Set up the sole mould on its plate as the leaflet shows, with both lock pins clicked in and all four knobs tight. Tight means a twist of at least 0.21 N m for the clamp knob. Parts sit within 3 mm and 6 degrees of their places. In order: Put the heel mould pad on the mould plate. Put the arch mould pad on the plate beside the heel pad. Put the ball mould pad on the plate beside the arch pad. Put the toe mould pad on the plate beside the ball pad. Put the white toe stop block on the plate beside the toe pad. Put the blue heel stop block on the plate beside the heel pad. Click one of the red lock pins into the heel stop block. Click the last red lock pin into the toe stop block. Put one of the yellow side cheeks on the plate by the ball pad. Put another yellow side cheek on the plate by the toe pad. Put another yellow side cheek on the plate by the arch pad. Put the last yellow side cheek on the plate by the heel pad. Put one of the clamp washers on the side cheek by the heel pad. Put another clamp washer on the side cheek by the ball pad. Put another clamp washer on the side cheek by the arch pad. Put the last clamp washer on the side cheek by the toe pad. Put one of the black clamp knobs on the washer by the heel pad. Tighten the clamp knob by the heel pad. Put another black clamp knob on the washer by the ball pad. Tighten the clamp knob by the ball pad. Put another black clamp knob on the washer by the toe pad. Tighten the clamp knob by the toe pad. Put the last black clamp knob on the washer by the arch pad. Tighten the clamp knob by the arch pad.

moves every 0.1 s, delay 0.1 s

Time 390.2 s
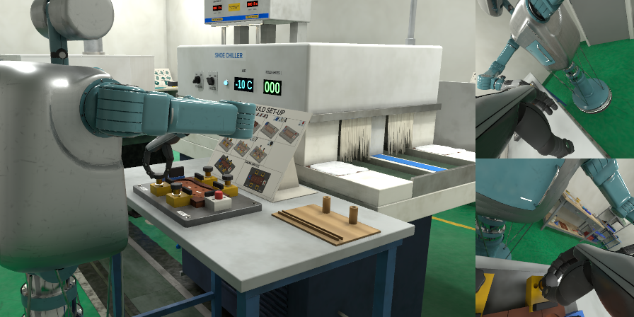C513 R443589581501600500403501524023t515528624i524567625m507567625e506535517 L377572644500600500459500591064t515493624i521413626m504414625e324530617

R500500500501541500500
R500500499500540500500e508489490
R500500499500540500500e504500494
R500500499500541501500
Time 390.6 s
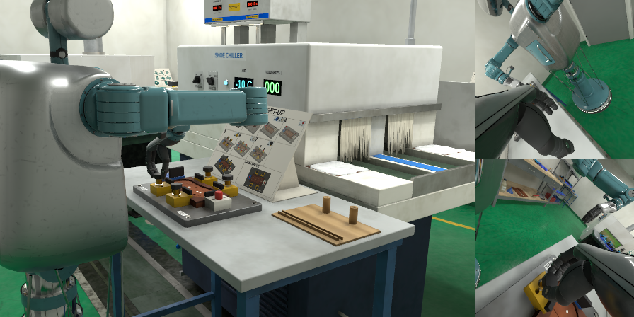C513 R443589580501600500434501575023t515528624i524567625m507567625e510530513 L376572644500600500459500591064t515493624i521413626m504414625e324530617

R499500500500545500500
R499500500500551500500
R499500500500556500500t504518494i498490497
R500500500500559500500e468512536
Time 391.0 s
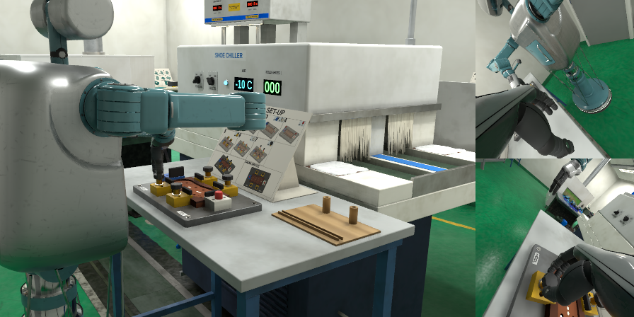C513 R443589580500600500496500600023t515529624i524567625m507567625e505535519 L377572644500600500459500591064t515493624i521413626m504414625e324530617

R500500501500561500500t502510497i499495498m500495498
R499500500499562499500t499501500i500499500m500499500e456501540
R499500500499551499500t499500500i500501500m500502500e461492532
R499500500499527498500t500499500i500502500m500502500
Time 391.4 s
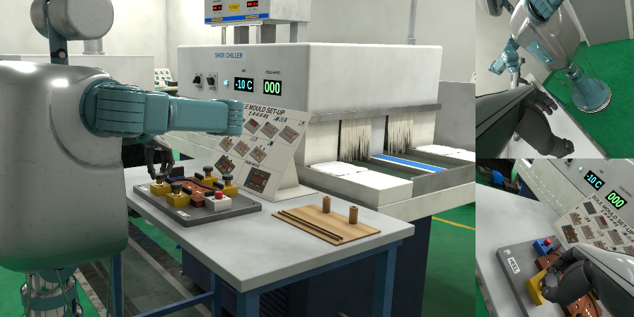C513 R442589580499600500574501568025t515527624i524567625m507567625e489536533 L377572644500600500459500591064t515493624i521413626m504414625e324530617

R500500499t501499500i500503500m500502500
Rt501498500i500503500m500502500
Rt501494500i500506500m500506500
Ri500504500m500505500
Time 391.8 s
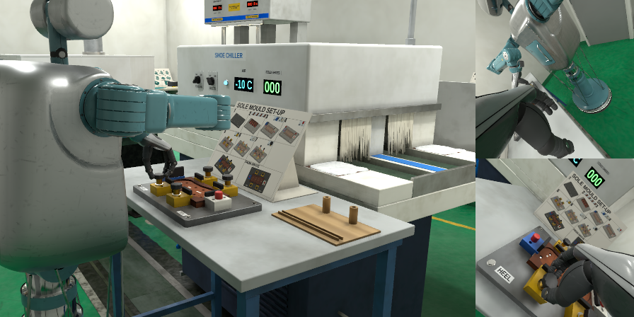C513 R442589580500600500582500557030t515525624i524570625m507570625e487536534 L377572644500600500459500591064t515493624i521413626m504414625e324530617

Rm500503500
R500500500500493500500t500498500e505489498
R501500500500471500500i499500500e521478488
R501500500500450500500
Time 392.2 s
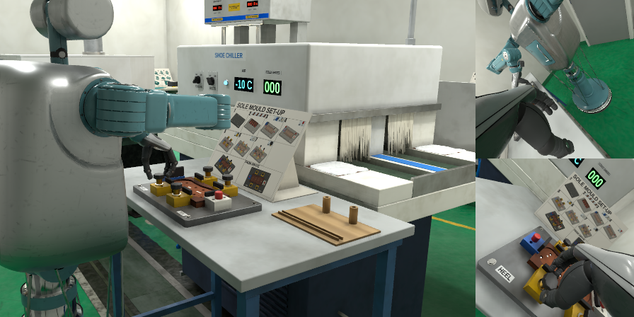C513 R442589580500600500577500564038t515520624i524574625m507574625e490531533 L376572645500600500459500591064t515493624i521413626m504414625e324530617

R501500499500441501500
R501499499500440501500
R500499499500442500500e531490464
R500500500500445500500
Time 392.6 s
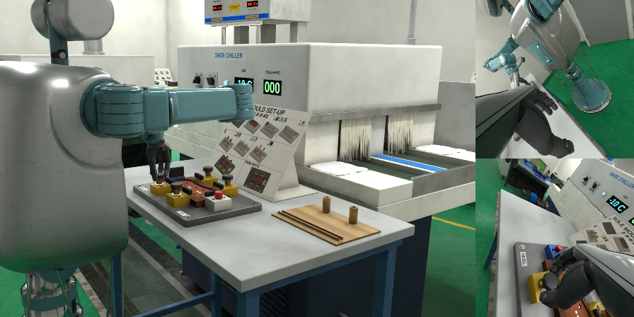C513 R443589580501600499504501600039t515520624i524574625m507574625e506527518 L377572644500600500459500591064t515493624i521413626m504414625e324530617

R501500501500452501500
R501499501500459502500
R501499501501463501500
R501499502501464501500
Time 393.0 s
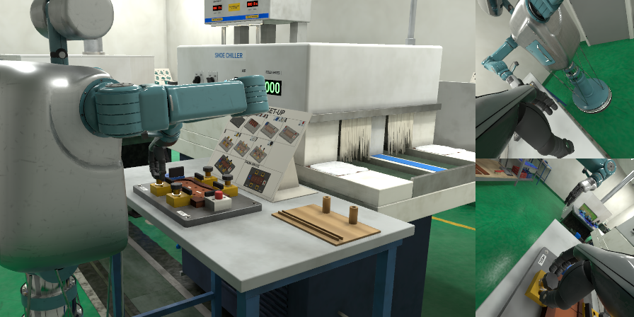C513 R443589580501600499441501581039t515520624i523574625m507574625e509523514 L376572644500600500459500591064t515493624i521413626m504414625e324530617

R500500502500464501500e498521504
R499500501500463501500e494537507
R499500500500460500500e488541512
R500500500500453500500
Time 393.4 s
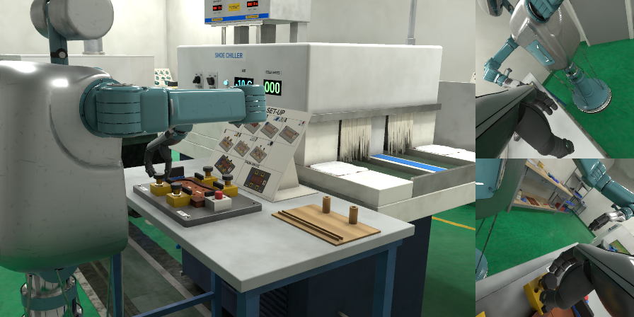C513 R443589581500600500408500540039t515520624i523574625m507574625e506535517 L377572645500600500459500591064t515493624i521413626m504414625e324530617

R500501500500445499500
R500500501500440499500
R499500501500439500500t500504500i500497500m500497500
R499500500500439500500t500505500i500492500m500495500e450489538
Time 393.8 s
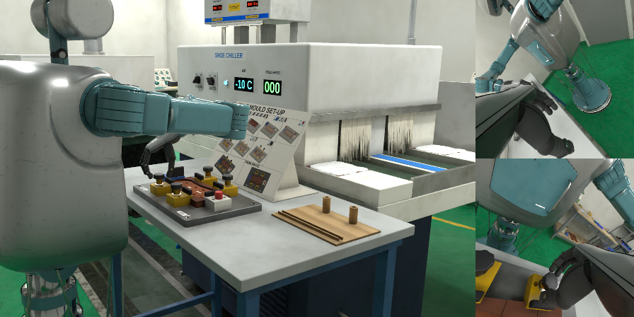C513 R443589581500600500408500462039t515520624i523574625m507574625e490539531 L376572645499600500459500591064t515493624i521413626m504414625e324530617

R499500500500444499500t500505500i500496500
R500500500500462498500t500505500i500496500m500495500
R500500500500483498500t500504500i500496500m500495500
R501500500501497498500t499500500i500499500m500498500
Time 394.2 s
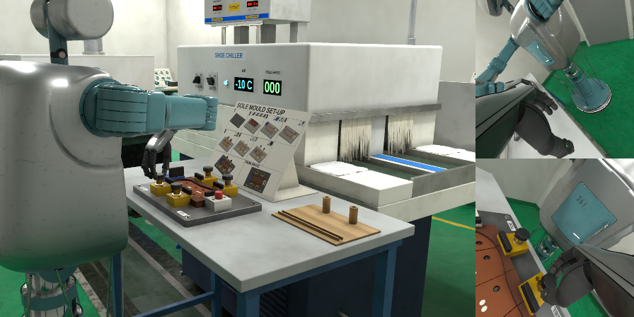C513 R442589581498600499451499413028t515525625i524568625m507568625e476536540 L376572645500600500459500591064t515493624i521413626m504414625e324530617

R501500500501509499500t500506498i500498499m500499499
R501501501500531499500t501513496i499496498m499496498
R501501501500551499500t502520494i499492498m499493497e542507474
R501500500500560500500t502518495
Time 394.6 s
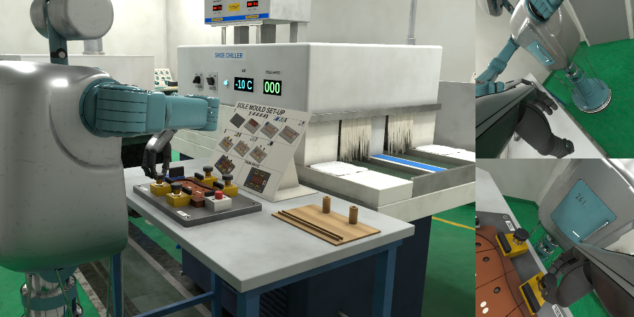C513 R443589581500600500428500430024t515527624i524567625m506566624e486538535 L376572645500600500459500591064t515493624i521413626m504414625e324530617

R501500499500561500500i499490498m500492498e549503460
R501500499500560501500
R500500499501557501500t503517495m500492497e536490462
R500500499501551501500t504517495
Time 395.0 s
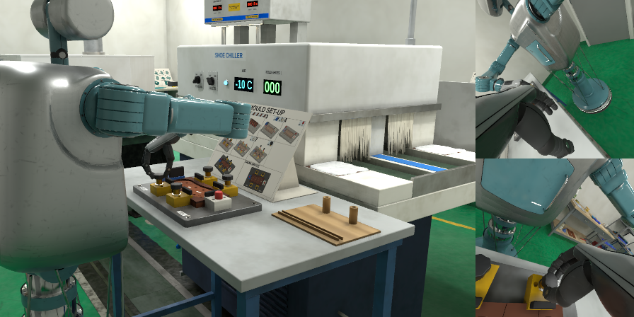C513 R443589581501600500401501511023t514528624i524566625m506566625e504537519 L376572645500600500459500591064t515493624i521413626m504414625e324530617

R500500499500544501500e517477480
R500500499500540500500
R500500499500539500500e506493492
R500500499500540500500
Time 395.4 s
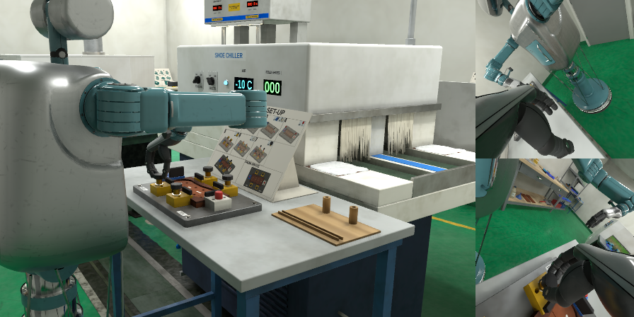C513 R443589580501600500427501568023t514528624i524566625m506566624e510530513 L376572645500600500459500591064t515493624i521413626m504414625e324530617

R500500499500541500500
R499500499500546499500
R499500499500552499500
R499500500501557499500
